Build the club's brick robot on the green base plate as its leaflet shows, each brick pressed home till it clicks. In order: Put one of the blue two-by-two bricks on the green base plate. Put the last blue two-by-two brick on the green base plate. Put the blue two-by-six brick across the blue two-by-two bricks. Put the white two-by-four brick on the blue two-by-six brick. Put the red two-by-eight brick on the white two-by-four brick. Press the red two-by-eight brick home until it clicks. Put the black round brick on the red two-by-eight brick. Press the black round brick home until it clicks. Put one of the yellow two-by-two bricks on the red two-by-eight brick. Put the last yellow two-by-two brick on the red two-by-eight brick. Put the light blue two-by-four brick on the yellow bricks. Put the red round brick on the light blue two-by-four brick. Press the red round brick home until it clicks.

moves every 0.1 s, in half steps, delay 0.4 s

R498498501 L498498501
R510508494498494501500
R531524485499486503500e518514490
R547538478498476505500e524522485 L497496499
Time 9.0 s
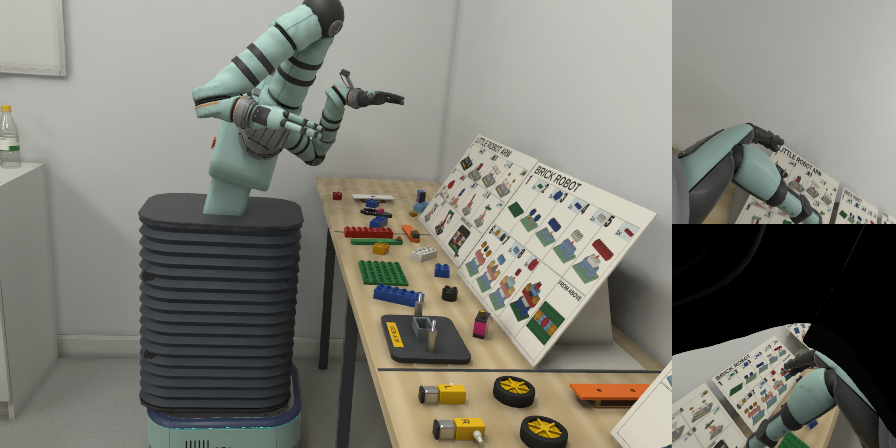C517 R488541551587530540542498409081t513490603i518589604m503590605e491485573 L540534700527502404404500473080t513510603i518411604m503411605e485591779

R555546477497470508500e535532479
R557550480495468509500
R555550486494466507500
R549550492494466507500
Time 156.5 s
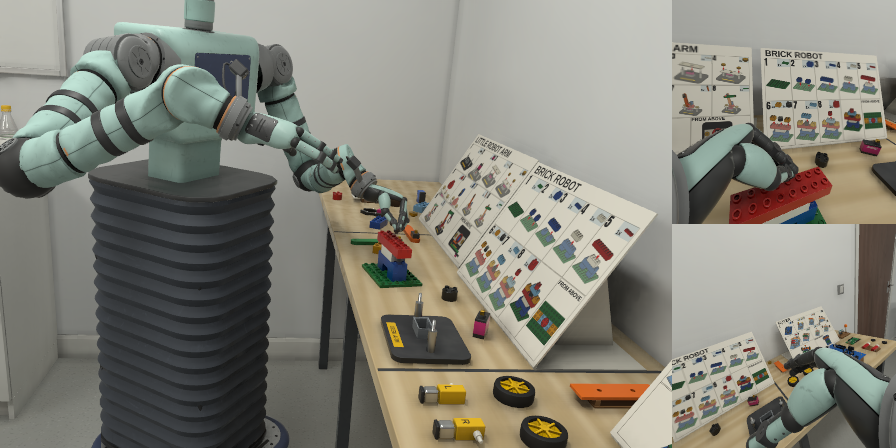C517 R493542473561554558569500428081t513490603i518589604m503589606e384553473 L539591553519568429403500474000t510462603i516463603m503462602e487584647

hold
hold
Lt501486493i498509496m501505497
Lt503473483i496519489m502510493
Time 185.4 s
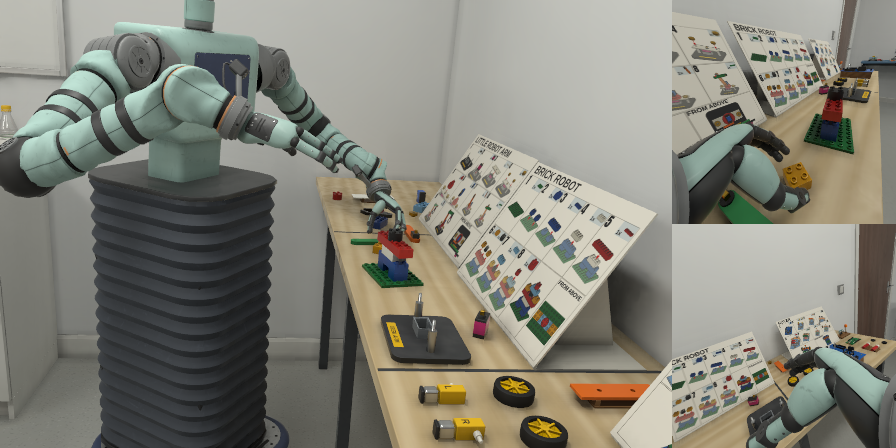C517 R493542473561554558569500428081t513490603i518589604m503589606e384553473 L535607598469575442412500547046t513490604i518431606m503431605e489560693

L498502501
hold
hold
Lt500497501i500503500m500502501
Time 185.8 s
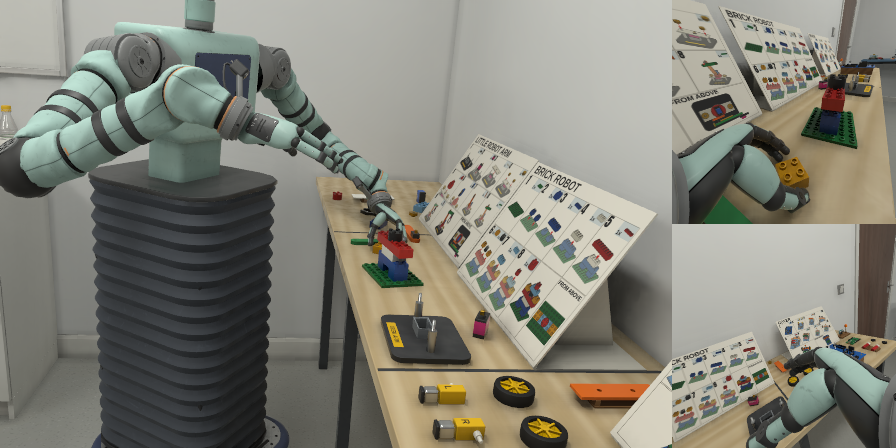C517 R493542473561554558569500428081t513490603i518589604m503589606e384553473 L535614594469575442412500547046t513490604i518431606m503431605e489564690

Lt500494501i500505500m500504501
Lm500505500
Lt500495500i500506500m500505500
Lt500495500i500506500m500506500
Li500507500m500505500
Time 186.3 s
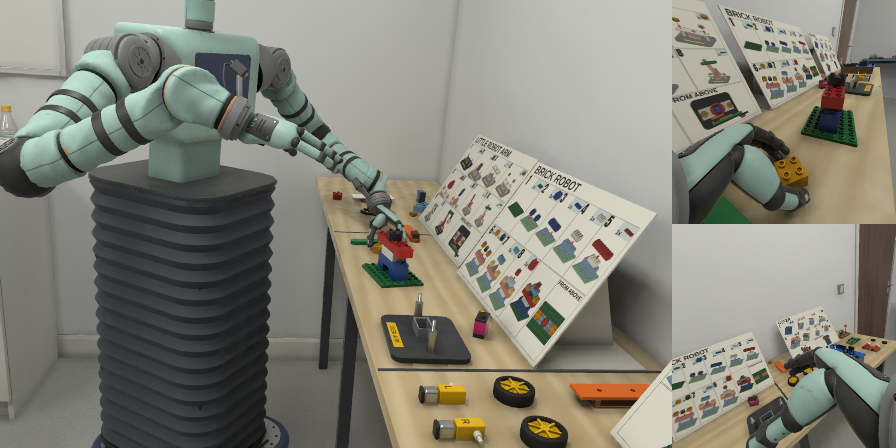C517 R493542473561554558569500428081t513490603i518589604m503589606e384553473 L535615594469575442412500547046t513490604i518431606m504431605e489564690

Lt500496500i500507500m500505500
Lt500500499i500502500m500506500
hold
Lt500496499i500505499m500501499
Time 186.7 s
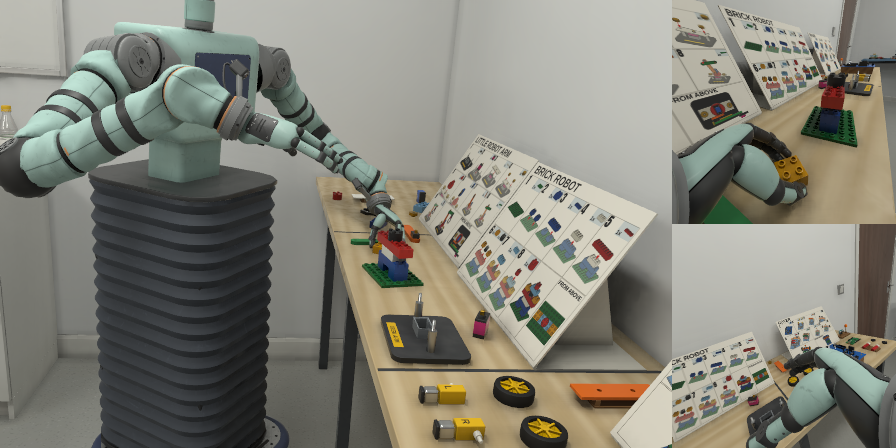C517 R493542473561554558569500428081t513490603i518589604m503589606e384553473 L535615594469575442412500547033t513484605i518438606m504437605e489564690

Lt500491499i499507498
Lt501487498i499509498m500501499
Lm500502499
Lm500503499
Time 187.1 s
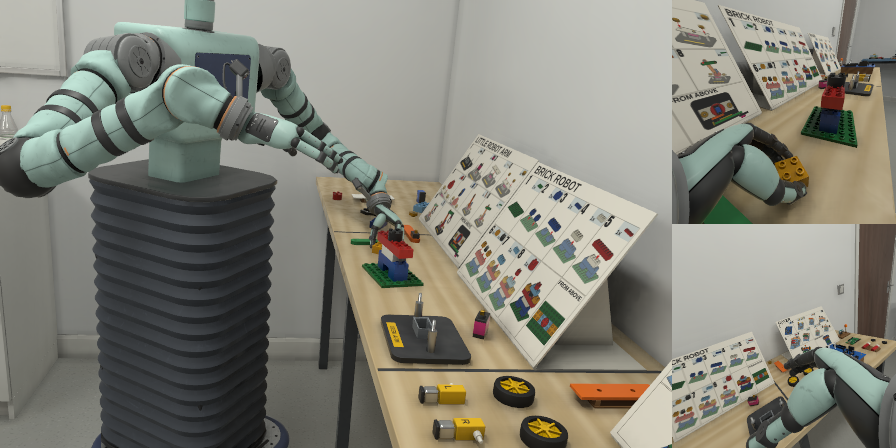C517 R493542473561554558569500428081t513490603i518589604m503589606e384553473 L535615594469575442412500547029t513484604i518441606m504442606e489564690

hold
hold
hold
hold
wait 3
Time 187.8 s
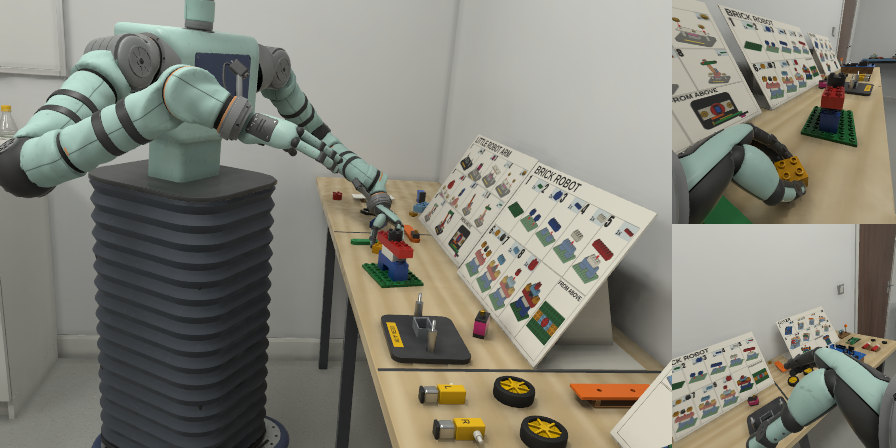C517 R493542473561554558569500428081t513490603i518589604m503589606e384553473 L535615594469575442412500547027t513482604i518443606m504442605e489564690

hold
L498494501
L500472500500498500500
L500444500500494500500
L501420497500486500500
L504406494500480500500
L509404485500476500500
L519406473499474498500
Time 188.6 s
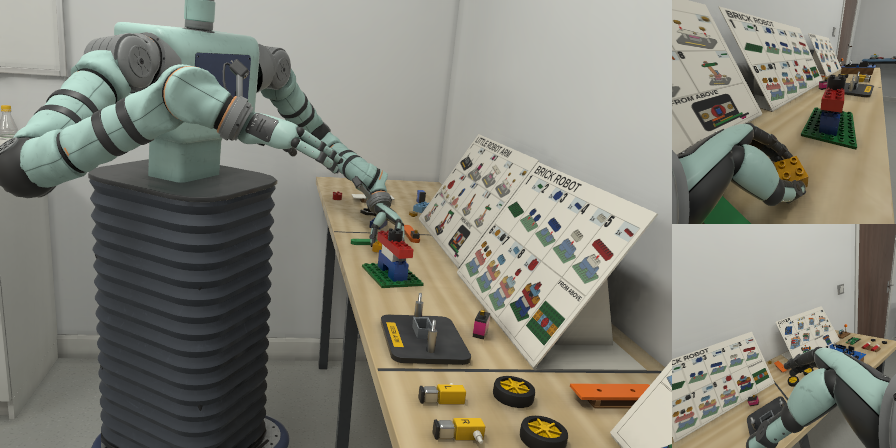C517 R493542473561554558569500428081t513490603i518589604m503589606e384553473 L536613594469575441411500546027t513482604i518443606m504442605e489563690

L532418458499472498500
L542436445500472500500
L550460433500472500500
L551480426500470500500
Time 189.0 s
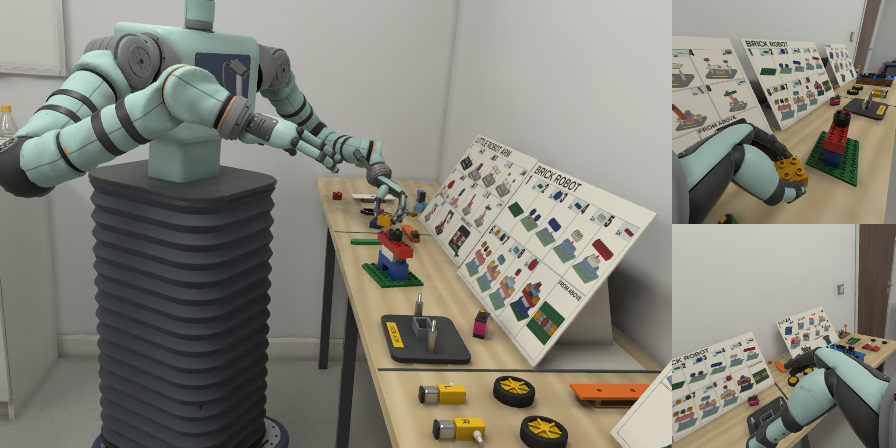C517 R493542473561554558569500428081t513490603i518589604m503589606e384553473 L537594592478575438406500533027t513482604i517443606m504442605e487564691

L543492417499470498500
L527496410499470498500
L498498408500472500500
L471500410500472500500
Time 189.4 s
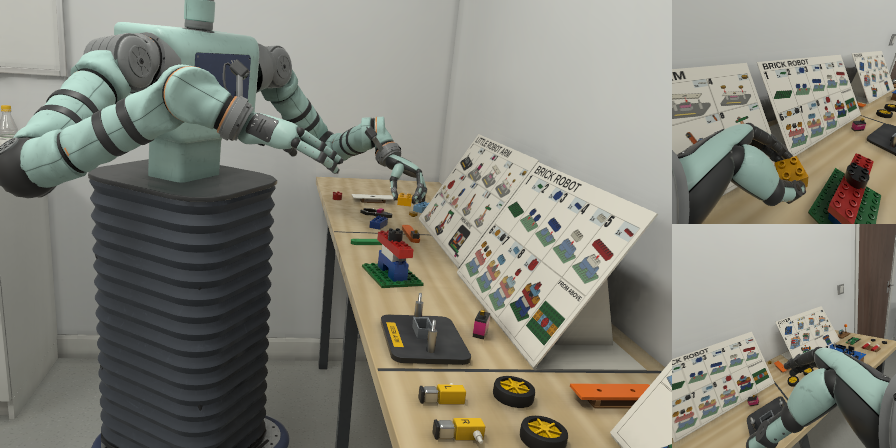C517 R493542473561554558569500428081t513490603i518589604m503589606e384553473 L547580580491575435401500513027t513482604i517443606m504442605e496570676

L448504418499474498500
L435512428499476498500e463518416
L448532448499482498500e481506456
L469548472500488500500e489504485
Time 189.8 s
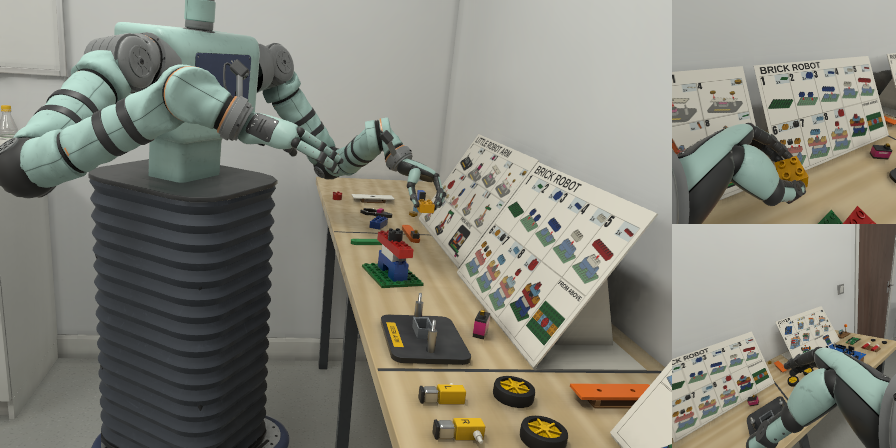C517 R493542473561554558569500428081t513490603i518589604m503589606e384553473 L554579561506575434400499490027t513482604i517443606m504442605e500577650

L485546491
L496534502
L499516503
hold
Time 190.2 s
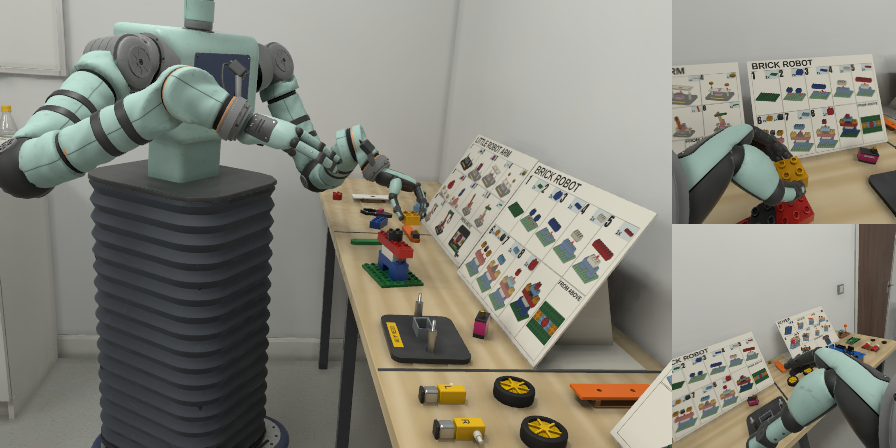C517 R492542472561554558569500428081t513490603i518589604m503589606e384553473 L543583545518575436404500473027t513482604i517443606m504442605e493581632

hold
hold
hold
hold
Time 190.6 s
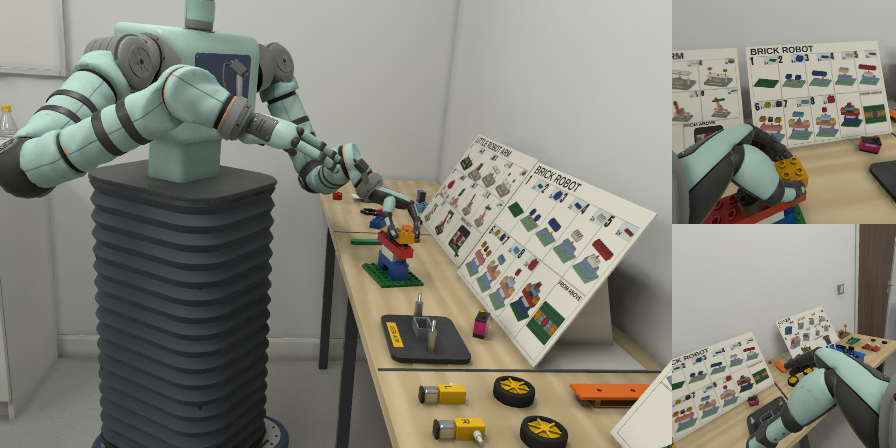C517 R493542473561554558569500428081t513490603i518589604m503589606e384553473 L541591543519575437405500470027t513482604i517443606m504442605e491582633

hold
hold
hold
hold
hold
L500498504
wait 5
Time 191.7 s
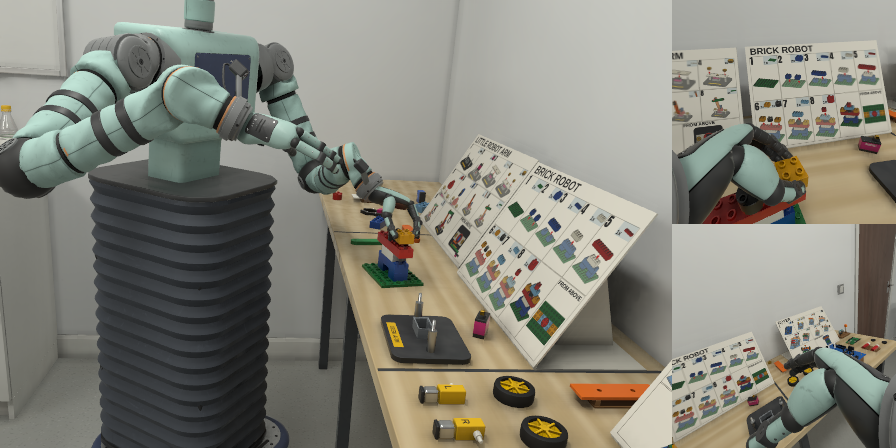C517 R493542473561554558569500428081t513490603i518589604m503589606e384553473 L541591543519575437404500471027t513482604i517443606m504442605e491582633

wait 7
Lt501489498i500509498m500502500
hold
hold
hold
hold
hold
hold
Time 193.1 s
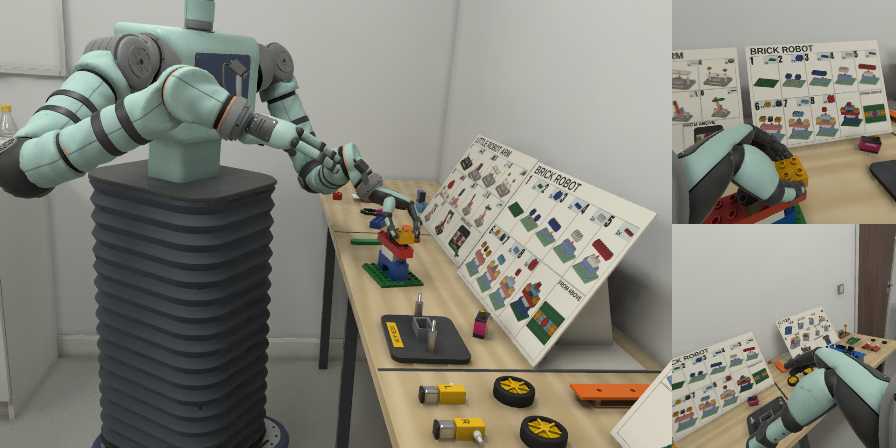C517 R493542473561554558569500428081t513490603i518589604m503589606e384553473 L541591543519575437404500470027t512482604i518443606m504441605e491582633

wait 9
L502502504497500499500
L502508504493500499500
L502508504
L500506504
L499504503
hold
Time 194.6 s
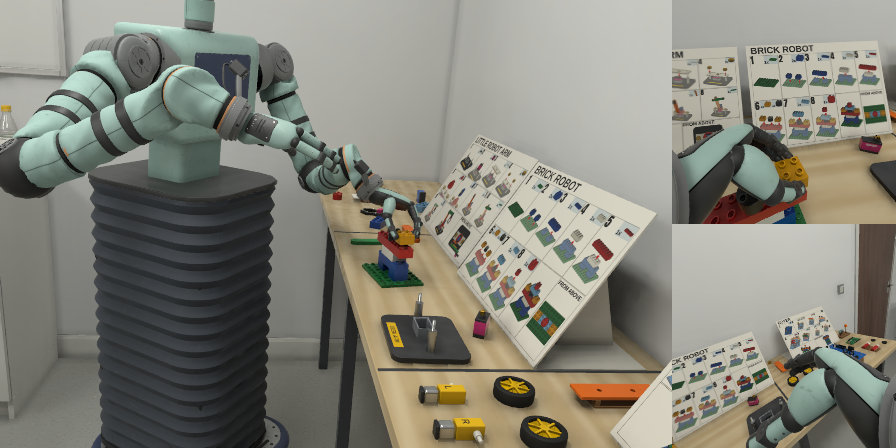C517 R493542473561554558569500428081t513490603i518589604m503589606e384553473 L542592544520574436404500470027t512482604i518443606m504441605e491582633

hold
hold
hold
hold
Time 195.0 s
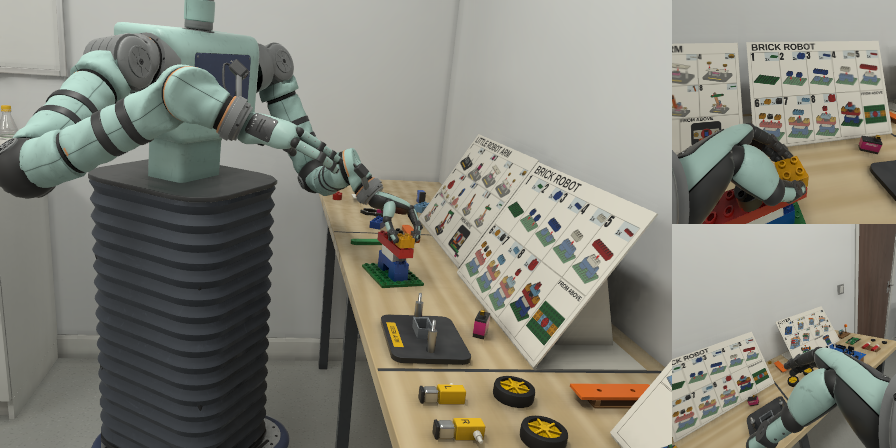C517 R493542473561554558569500428081t513490603i518589604m503589606e384553473 L542594544520573435404499470027t513482604i518443606m504442605e491582635

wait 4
Lt502481496i499514496m500505499
L499500503t503468488i499522491m500509496
Lt505458480i498530486m500514495
L501500502m500513495
L501500502m500513495
L501502502t505461482i497528487m500512495
L501506502t504466485i497525489m500510496
L500508500t503470489i497522492m500509497
L500510500t502474491i497519493m500507498
L500510500t501476493i497517494m500506499
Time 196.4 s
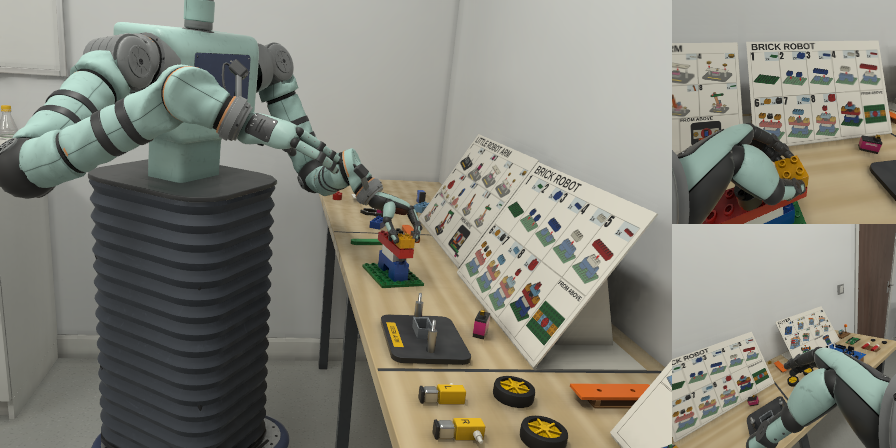C517 R493542473561554558569500428081t513490603i518589604m503589606e384553473 L542594544520573435404499470025t513481605i519444606m503443605e491582635

L500510500t501478493
hold
Lt500479494i499517495
Lt501475492i498519493m500507497
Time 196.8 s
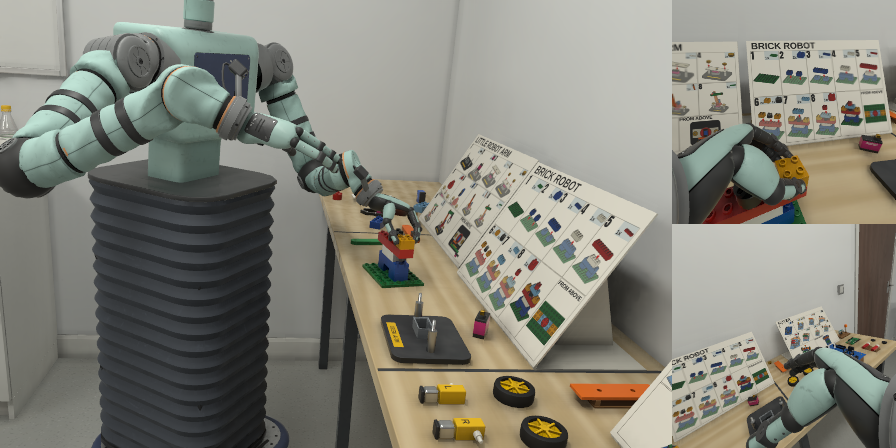C517 R493542473561554558569500428081t513490603i518589604m503589606e384553473 L542595544520573435404499471025t514481605i517443606m503443605e491582635

Lt501469489i498523491m501509497
Lt502466487i498525490m501510496
Lt502463485i499526489m501511496
Lt503463484
Lt502465485
Lt502466487i498524490m500510497
Lt501468488m500509497
Lt501470489i499523491
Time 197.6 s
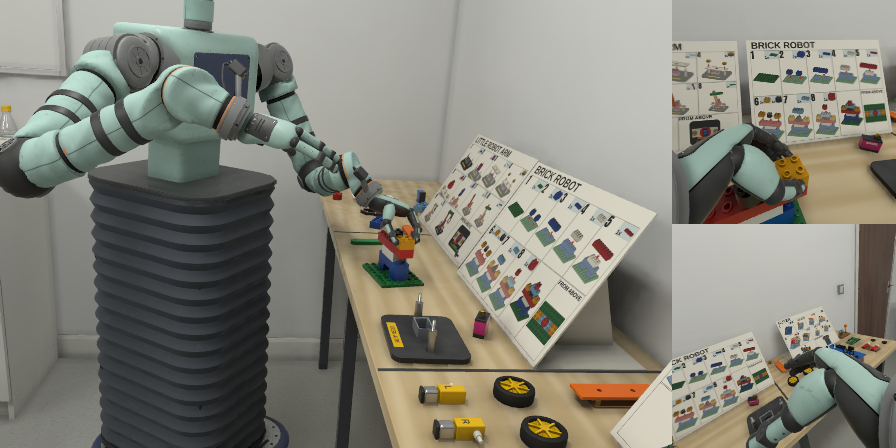C517 R492542473561554558569500428081t513490603i518589604m503589606e384553473 L542595544520573434404500471025t514481604i519444606m504443605e491582635

Lt500476493i499518494m500507498
L500504500t500490498i499507498m500503499
L501500502t499500500i498500500m500499500
L499498503t500501500i499499500
L499496503t500501500i499498500m500498500
Lt500501500i499498500m500498500
L499496503t500504500i499494500m500495500
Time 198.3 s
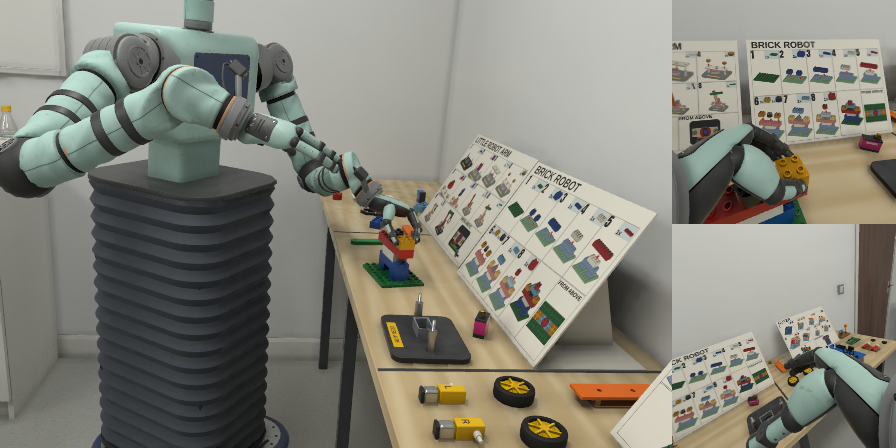C517 R493542473561554558569500428081t513490603i518589604m503589606e384553473 L542595544520573435404499471026t514482605i519443606m504442605e491582635

Lt499509499i500490499m500490500
Lt499507499m499492500
Lt499504500i500495500
hold
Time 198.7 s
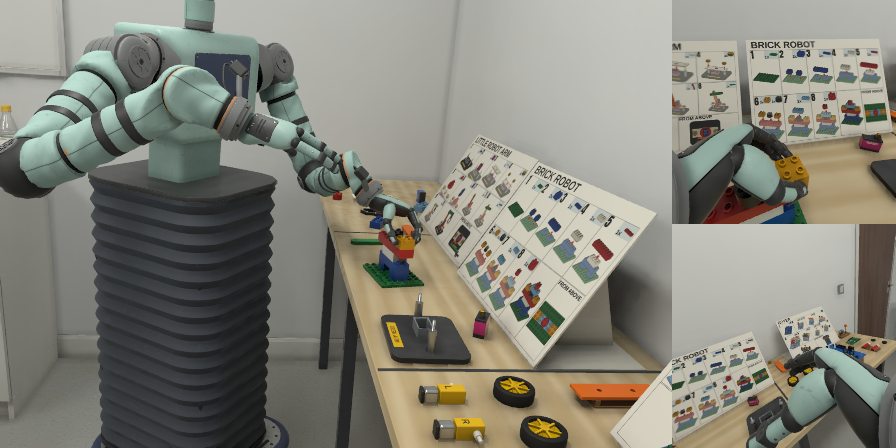C517 R493542473561554558569500428081t513490603i518589604m503589606e384553473 L542595544519573435404499471031t514484605i518441606m504440605e491583635

Lt500499500
Lt500499500
hold
hold
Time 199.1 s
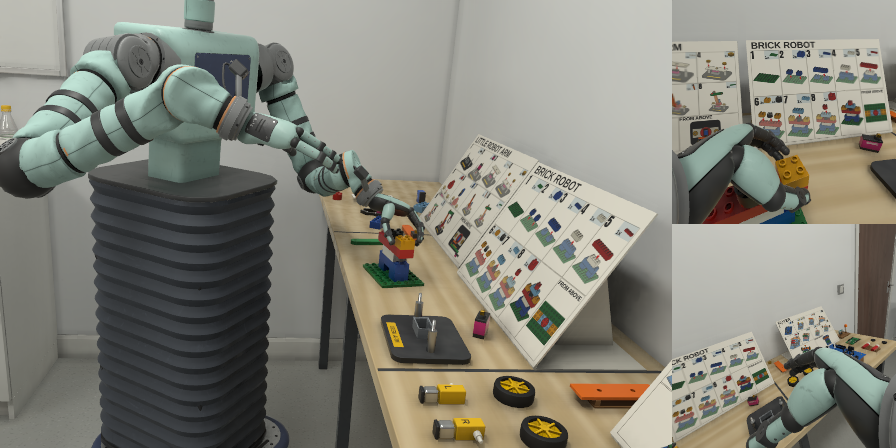C517 R493542473561554558569500428081t513490603i518589604m503589606e384553473 L542595544520573435404499471047t513491604i518431605m503431605e491583635

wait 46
L500468504e509494496
L500440511500504500500
L504436540500512500500
L509442574500520500500e524490572
L512460597497524499500e528480608
L514478605497528499500
L513490608500530500500
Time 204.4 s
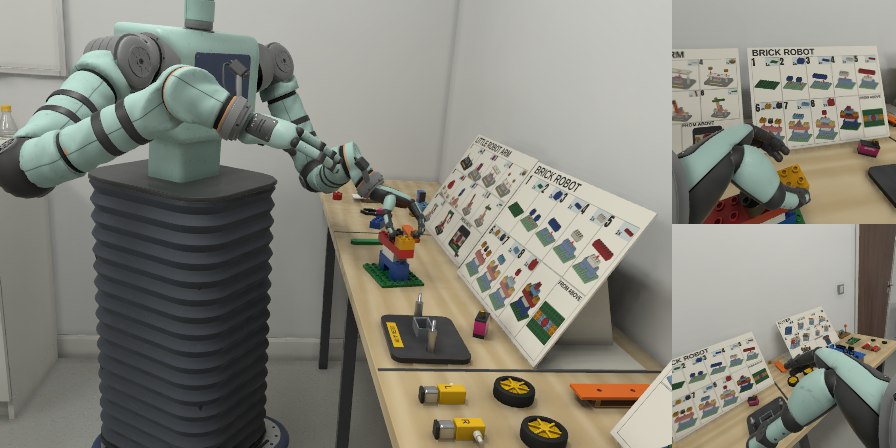C517 R493542473561554558569500428081t513490603i518589604m503589606e384553473 L542590544519573435404499471046t513490604i518431606m503431605e492582635

L513498608500530500500
L513504608498528501500
L511510604498528501500
L510526591498524501500
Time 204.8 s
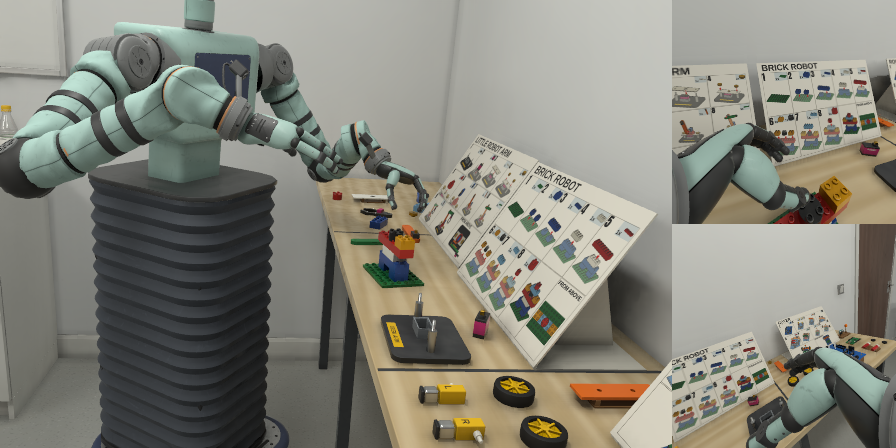C517 R493542473561554558569500428081t513490603i518589604m503589606e384553473 L544580563508573432401500489046t513490604i518431606m503431605e497578657

L509538574498520501500
L506526541
L501508513
hold
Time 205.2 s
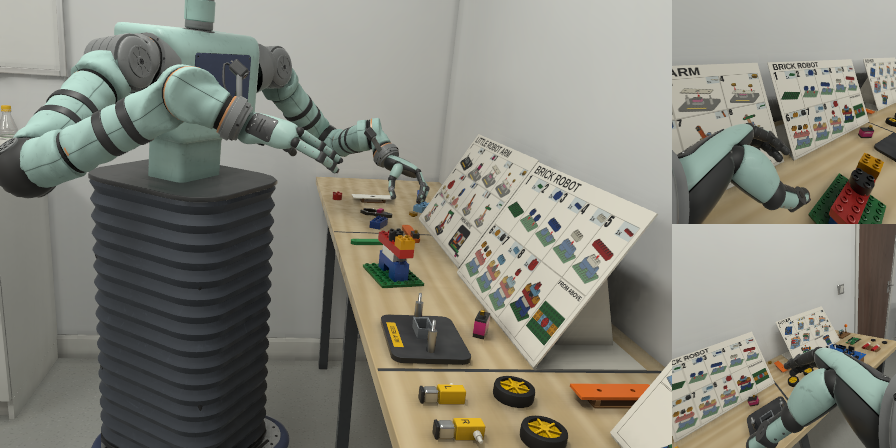C517 R493542473561554558569500428081t513490603i518589604m503589606e384553473 L546581584494572431400500508046t513490604i518431606m503431605e495563686

hold
hold
hold
hold
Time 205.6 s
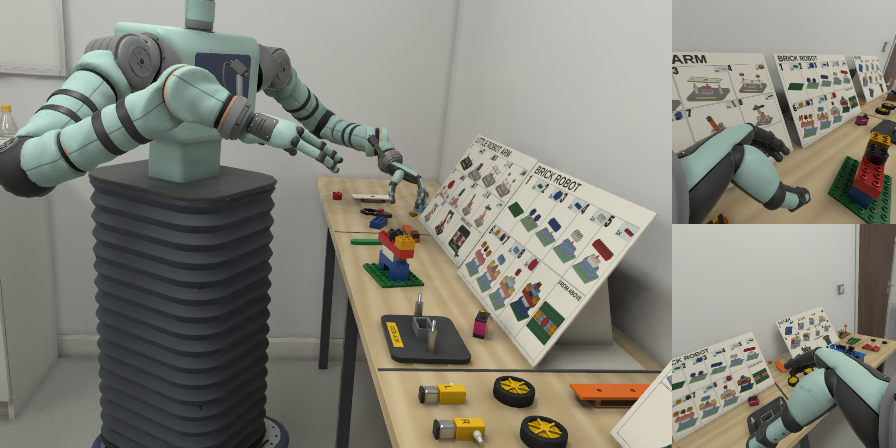C517 R493542473561554558569500428081t513490603i518589604m503589606e384553473 L547587597486572432402500520046t513490604i518431606m503431605e493555695

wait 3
B497504497
B492512492
B486521487
B480530482
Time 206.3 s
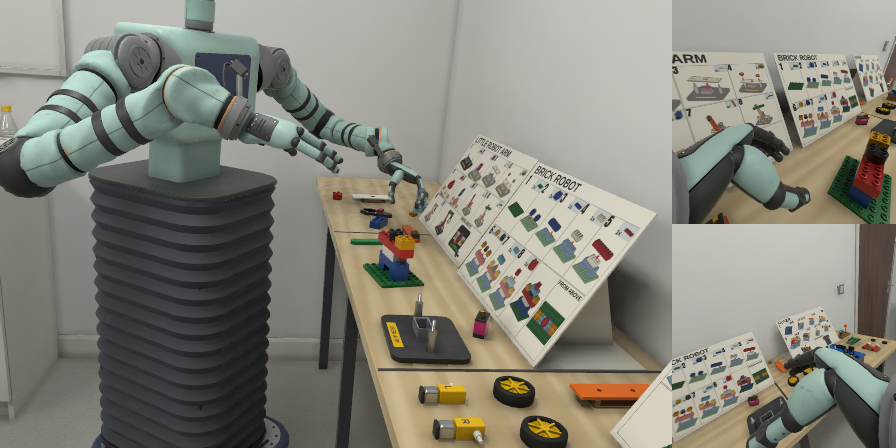C517 R493542473561554558569500428081t513490603i518589604m503589606e384553473 L547587596486572432402500520046t513490604i518431606m503431605e493555695

B475538477
B471544472
B468548469
B466552467
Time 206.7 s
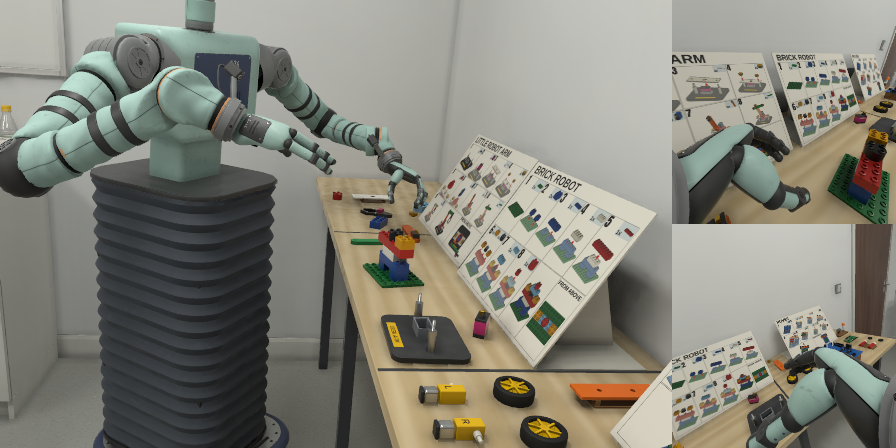C517 R490543474562553557568500426081t513490603i518589604m503589606e381553480 L547587597485572432402500521046t513490604i518431606m503431605e494555700

B465554466
B465554466
B466553468
B468550470
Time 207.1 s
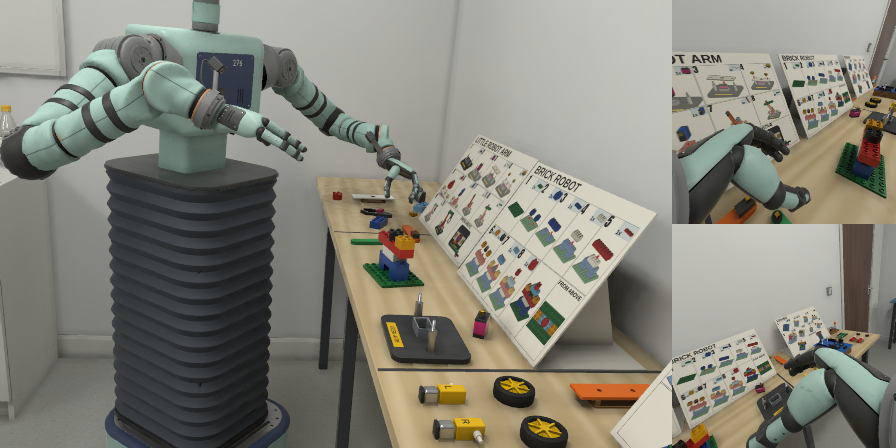C517 R480542492566554552562500421081t513490603i518589604m503589606e370553506 L545587610480572433404500529046t513490604i518431606m503431605e501555716

B471544472
L498498496 B475538476
B480531481
B485522486
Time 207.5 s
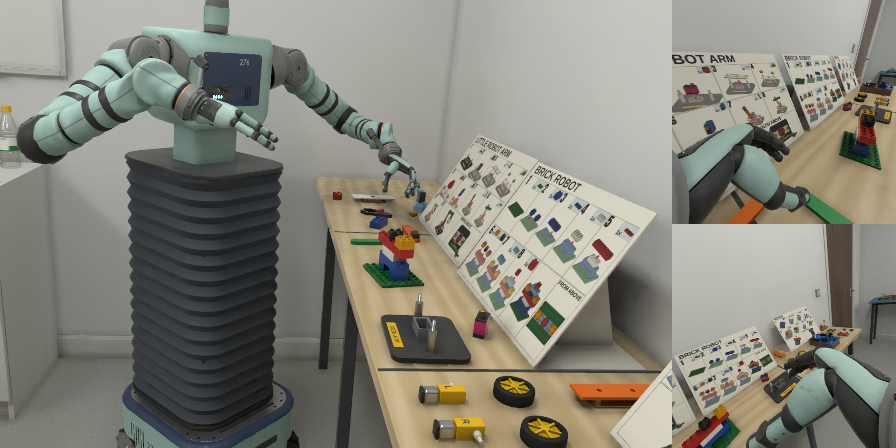C517 R466542518572554544552500415081t513490603i518589604m503589606e360553540 L545587627472572436408500540046t513490604i518431606m503431605e513555735

B491513491
hold
hold
B500500500
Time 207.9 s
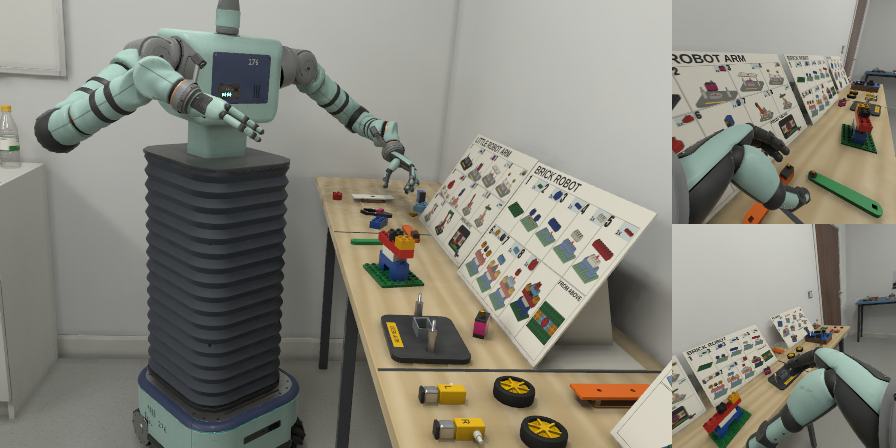C517 R460541536575554538546499411081t513490603i518589604m503589606e355553565 L546587639468572438411500546046t513490604i518431606m503431605e522555748

hold
hold
L512498534500494500500
L527500558500486500500
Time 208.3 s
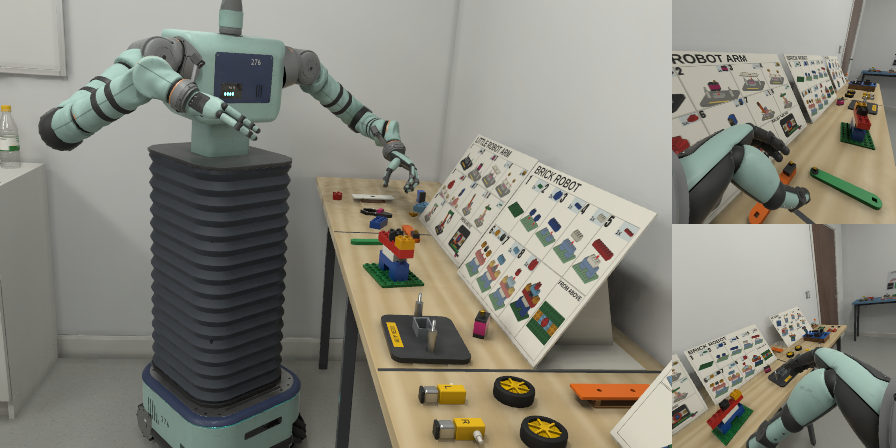C517 R458542539576554537544500410081t513490603i518589604m503589606e354553571 L546587640467572439412500548046t513490604i518431606m503431605e524555750

L535500574500480500500
L541502587500476500500
L544504594499472498500
L545504596499470498500
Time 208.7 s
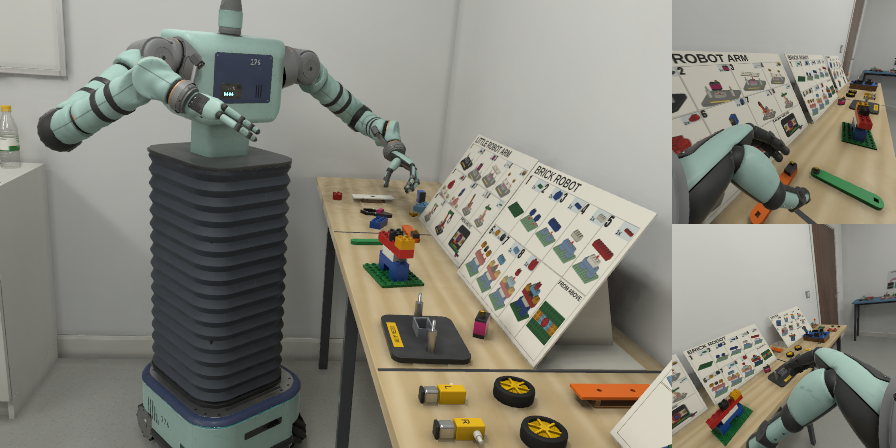C517 R458542538576554537544500410081t513490603i518589604m503589606e354553571 L547587641467572439412500547046t513490604i518431606m503431605e523554753

L545504596500468500500
L545504596500468500500
L545504596500466500500
L547504595499464498500
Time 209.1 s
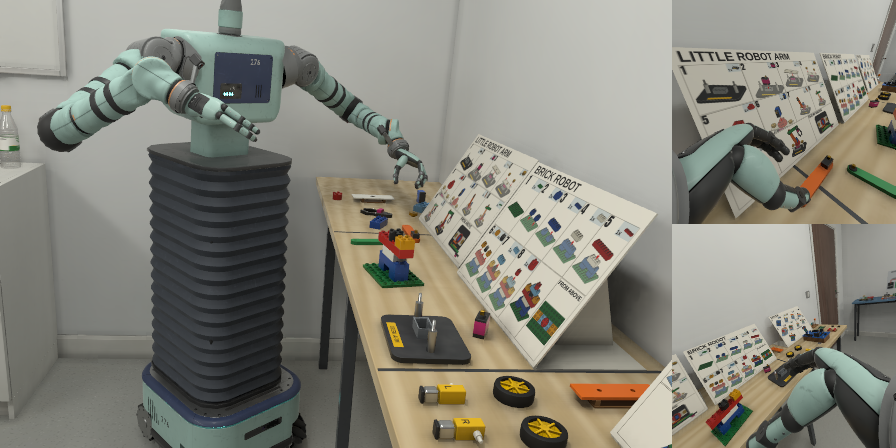C517 R458542538576554537544500410081t513490603i518589604m503589606e354553571 L557588661479572433405500530046t513490604i518431606m503431605e514549765

L546504594499464498500
L545504596500466500500
L545506596500466500500
L546510594499466498500
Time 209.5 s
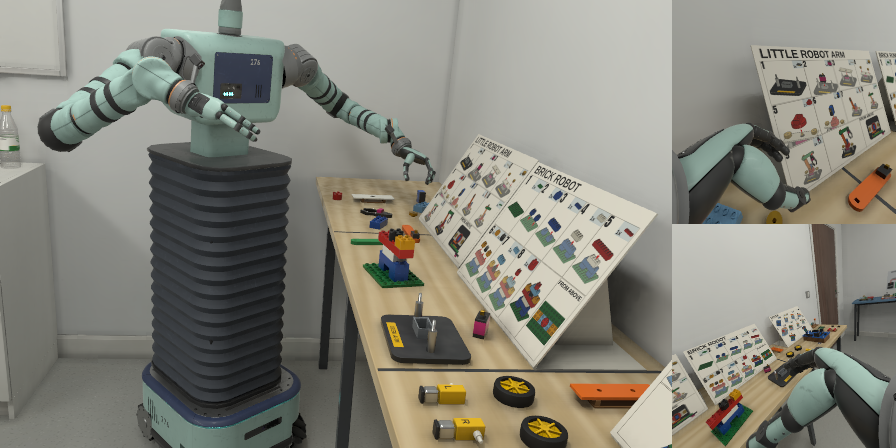C517 R458542538576554537544500410081t513490603i518589604m503589606e354553571 L568589682495571430400500506046t513490604i518431606m503431605e503546773

L545516592499468498500
L543526588500470500500
L536536576502474499500
L527544558502478499500
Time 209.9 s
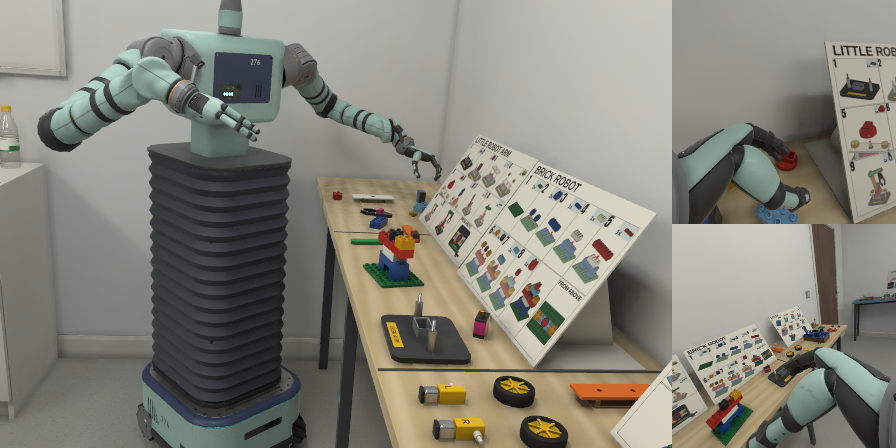C517 R458542539576554537544500410081t513490603i518589604m503589606e354553571 L578590703514571431402500480046t513490604i518431606m503431605e494548777

L517542534500484500500
L506536515500490500500
L500520504
hold
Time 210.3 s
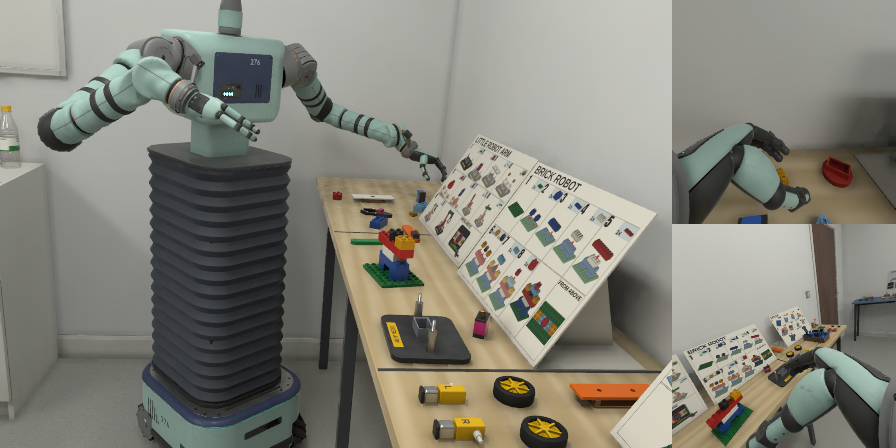C517 R458542539576554537544500410081t513490603i518589604m503589606e354553571 L587595721527571435408500462046t513490604i518431606m503431605e490552776

hold
hold
hold
hold
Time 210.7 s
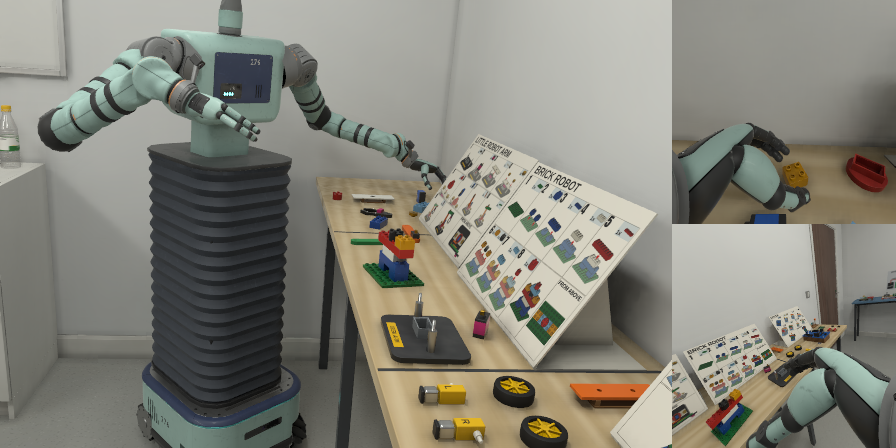C517 R458542539576554537544500410081t513490603i518589604m503589606e354553571 L591604727533571438412500453046t513490604i518431606m503431605e489558772

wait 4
L523518503
L545538503
L536538498499500498500
L517532493
L503522492
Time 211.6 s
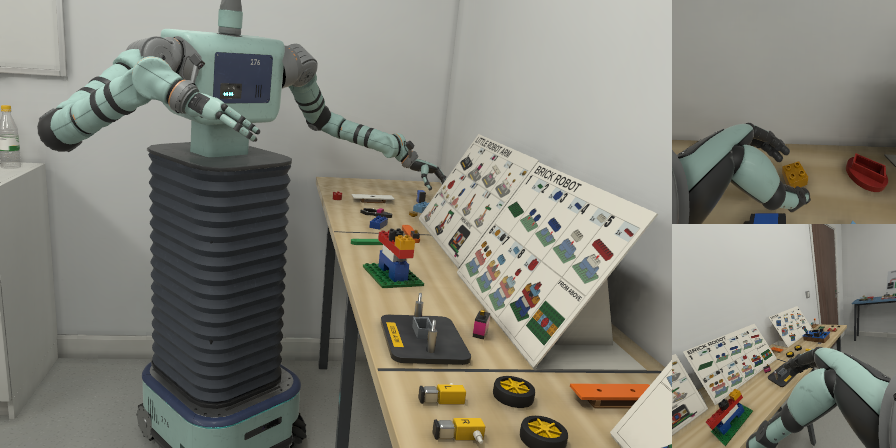C517 R458542539576554537544500410081t513490603i518589604m503589606e354553571 L591605728533571438412500453046t513490604i518431606m503431605e489558772

L500512494
L499504498
L498500501
hold
